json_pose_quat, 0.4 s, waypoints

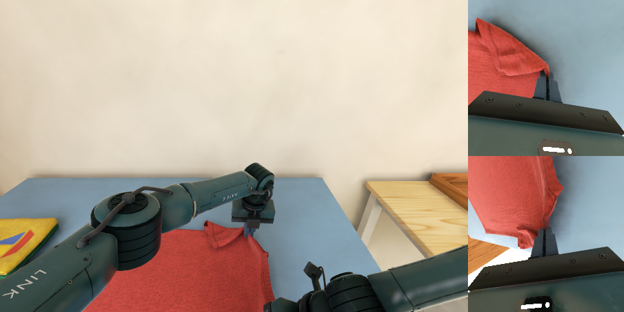R 323 -58 826, 14 51 -85, 1 -86 -52, 2. L 585 -43 822, 13 7 -99, 1 -100 -6, 3. Base. Head 0 28. Camera 121 0 1322, 88 0 -47, 0 -100 0
{"right": {"position": [0.323, -0.058, 0.826], "rotation": [0.268, -0.961, 0.014, -0.072], "gripper": 0.002}, "left": {"position": [0.585, -0.043, 0.822], "rotation": [0.033, -0.997, -0.003, -0.065], "gripper": 0.003}, "base": [0.000, 0.000, 0.000], "head": [0.001, 0.489]}

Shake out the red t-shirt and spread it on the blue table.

{"right": {"position": [0.323, -0.071, 0.816], "rotation": [0.295, -0.953, 0.017, -0.071], "gripper": 0.000}, "left": {"position": [0.585, -0.055, 0.812], "rotation": [0.059, -0.996, -0.002, -0.068], "gripper": 0.000}}
